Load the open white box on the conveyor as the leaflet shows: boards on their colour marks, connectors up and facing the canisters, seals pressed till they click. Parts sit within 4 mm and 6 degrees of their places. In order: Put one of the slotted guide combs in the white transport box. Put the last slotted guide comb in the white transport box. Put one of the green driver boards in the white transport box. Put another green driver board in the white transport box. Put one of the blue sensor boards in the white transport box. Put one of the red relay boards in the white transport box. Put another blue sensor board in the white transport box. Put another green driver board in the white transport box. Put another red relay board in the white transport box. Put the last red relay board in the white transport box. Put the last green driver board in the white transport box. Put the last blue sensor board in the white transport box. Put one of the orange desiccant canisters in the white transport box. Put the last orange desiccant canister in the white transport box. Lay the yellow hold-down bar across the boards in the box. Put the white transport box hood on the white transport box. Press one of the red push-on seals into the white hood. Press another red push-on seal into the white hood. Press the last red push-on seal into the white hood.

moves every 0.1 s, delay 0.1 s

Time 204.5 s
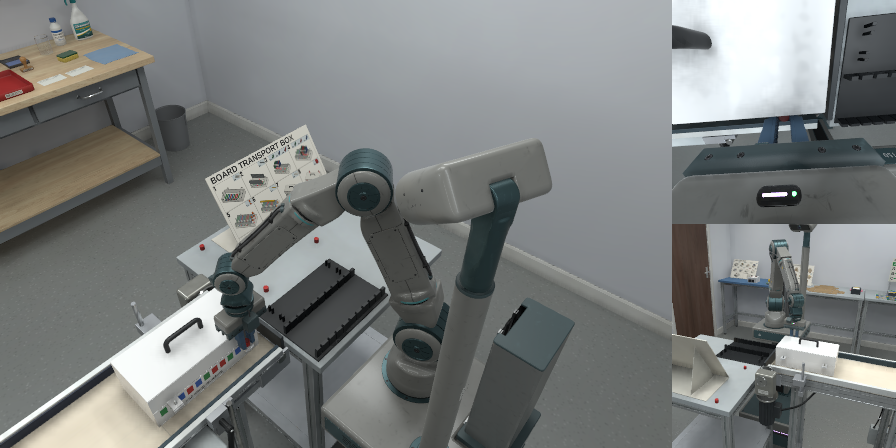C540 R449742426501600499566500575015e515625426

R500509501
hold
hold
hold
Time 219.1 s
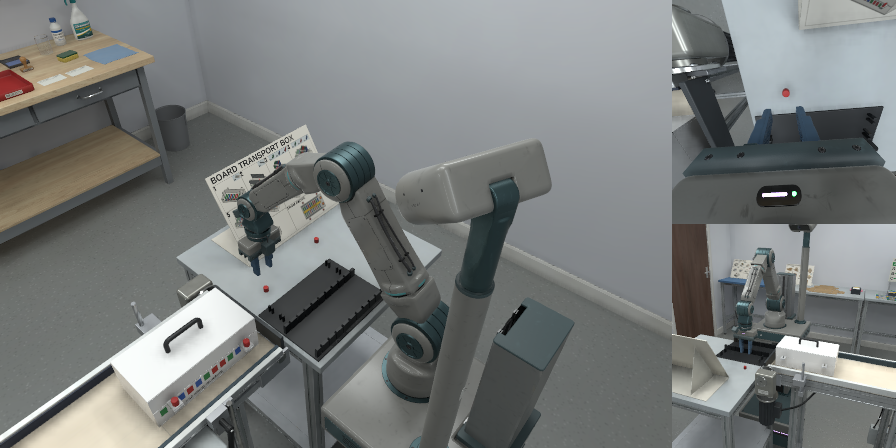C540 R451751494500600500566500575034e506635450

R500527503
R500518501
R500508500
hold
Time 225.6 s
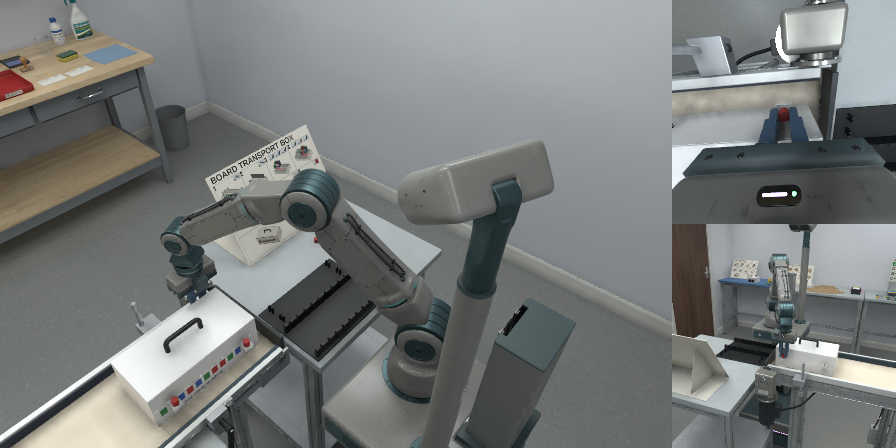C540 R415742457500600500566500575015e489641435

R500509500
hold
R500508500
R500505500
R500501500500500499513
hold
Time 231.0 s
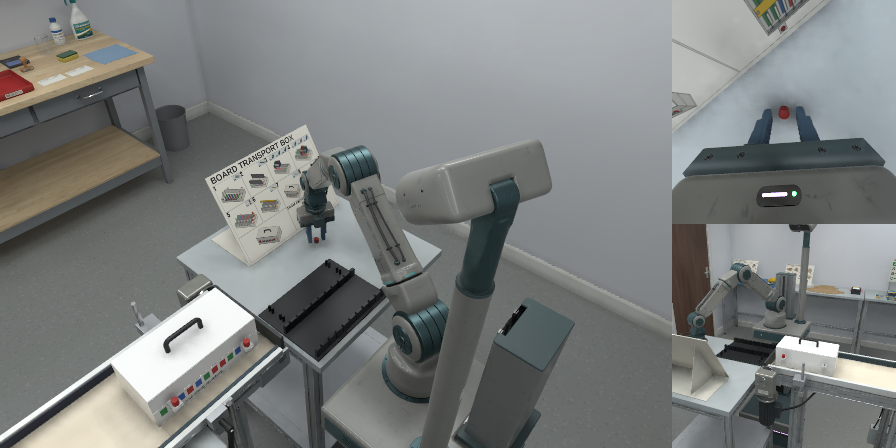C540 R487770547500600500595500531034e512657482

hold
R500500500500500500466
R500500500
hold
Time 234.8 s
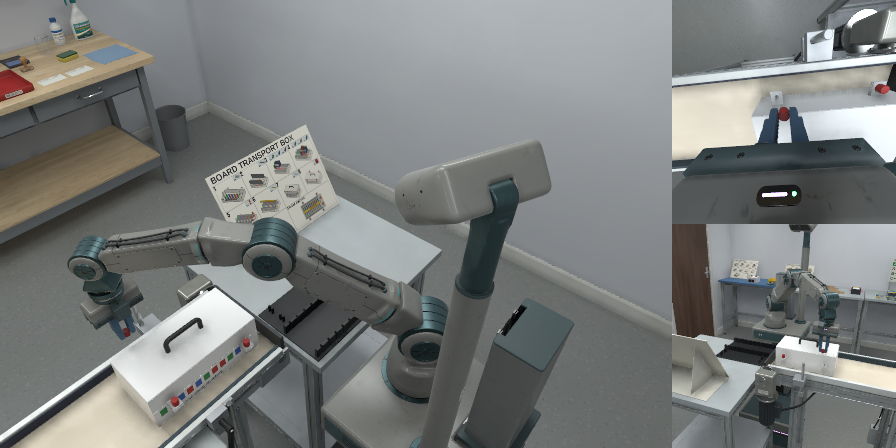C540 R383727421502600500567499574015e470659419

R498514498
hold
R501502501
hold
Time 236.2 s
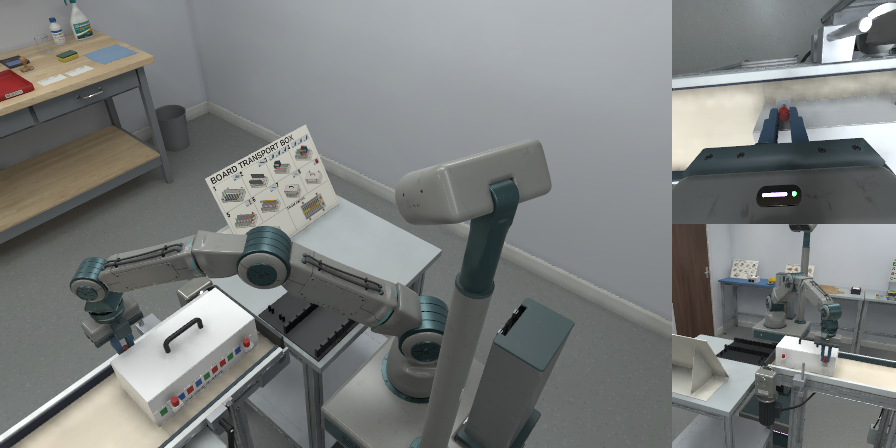C540 R382739419501600500566499575015e468663418

R500509501
R499509501
R499509500
R499510500
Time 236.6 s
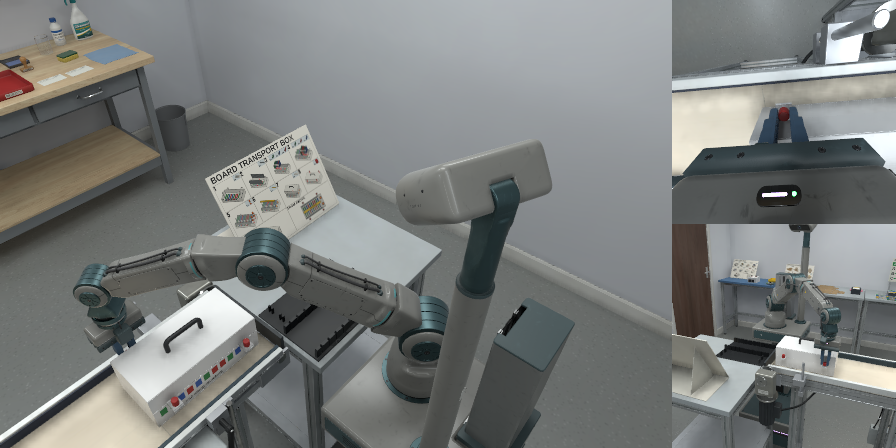C540 R382742419501600500566500575015e467664418

R499510501
R499510501
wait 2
R499506501
R499502501500500499513
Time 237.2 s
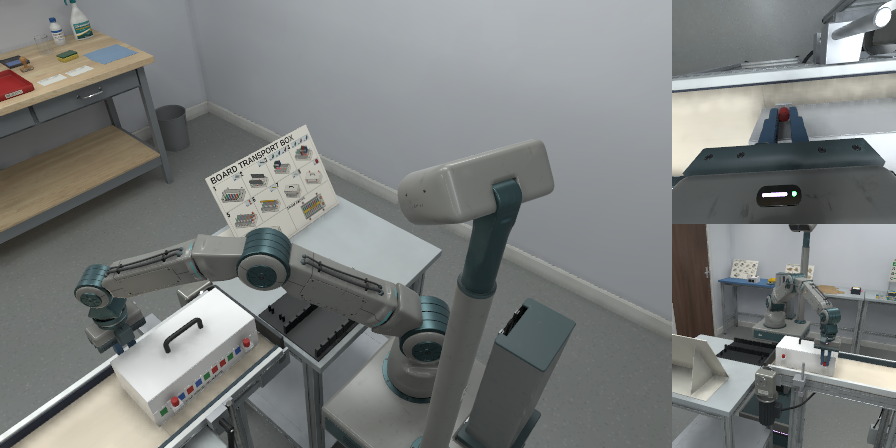C540 R382742419500600500566500575015e467664418

hold
hold
R500499500
hold
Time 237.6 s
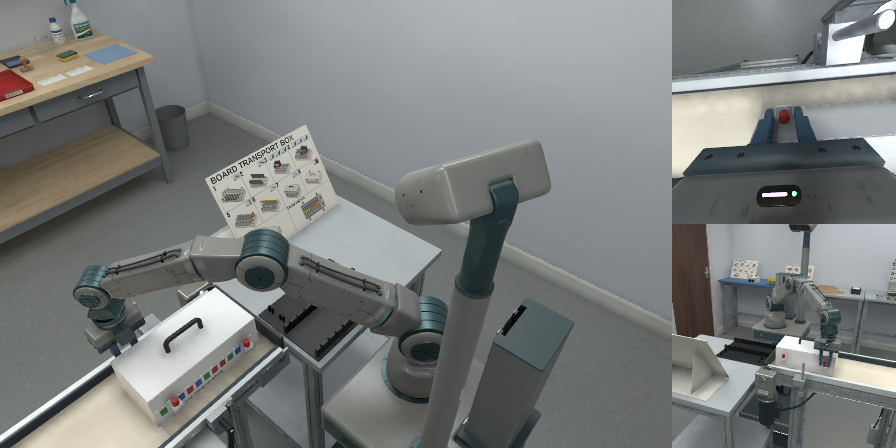C540 R382743419501600500566499575028e467665418

hold
hold
R501490500
R501479500
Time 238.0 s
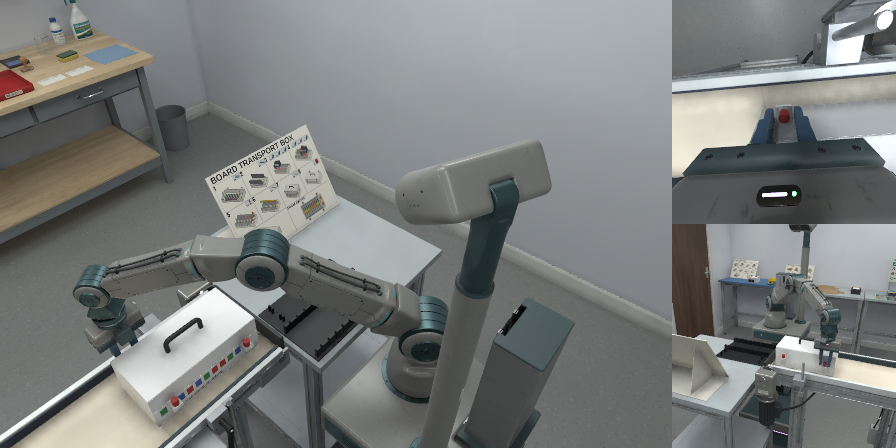C540 R382741419501600500566499575028e467664418

R501469500
R502462500
R503453500
R507448500
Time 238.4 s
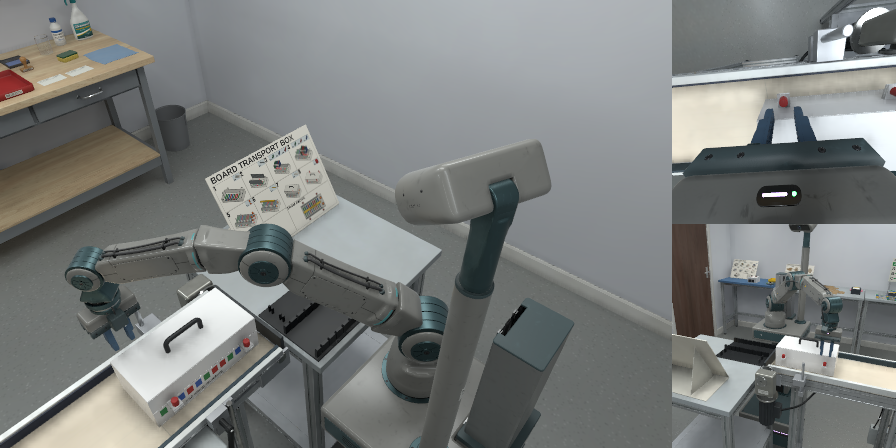C540 R382728419501600500566499575028e469661418

R517450499
R528456499
R538467500
R541478500
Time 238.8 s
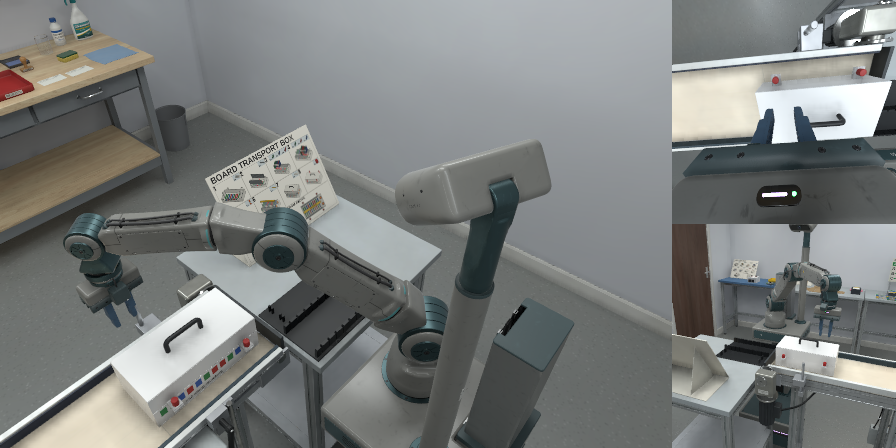C540 R393706419501600500566500575028e481646418

R534487500
R523492499
R511497500
R504499500
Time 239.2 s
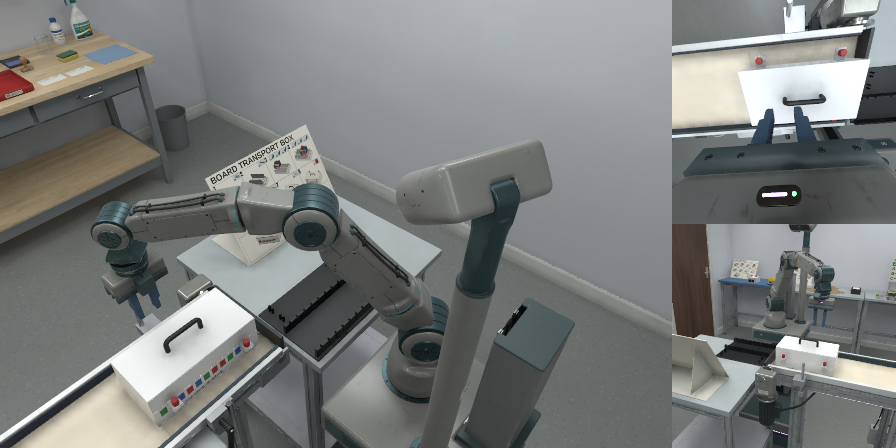C540 R404702419501600500566500575028e491638418

hold
hold
hold
hold
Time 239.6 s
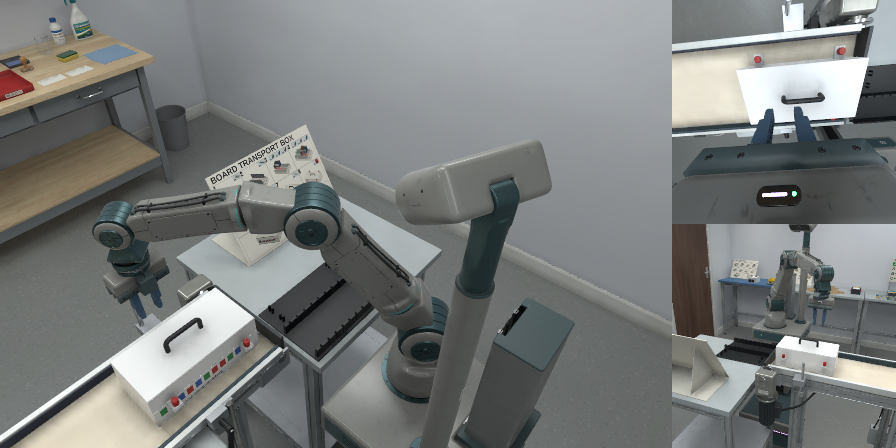C540 R404702419501600500566499575028e492637418

hold
hold
hold
hold
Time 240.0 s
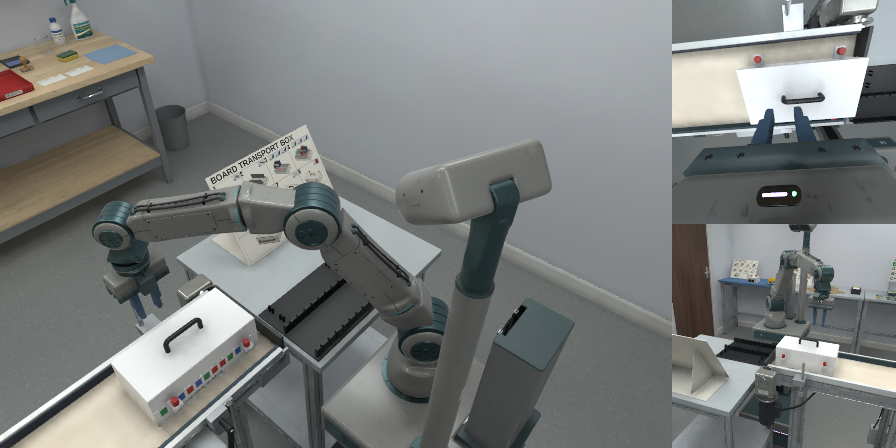C540 R404702419501600500566499575028e492637418

done
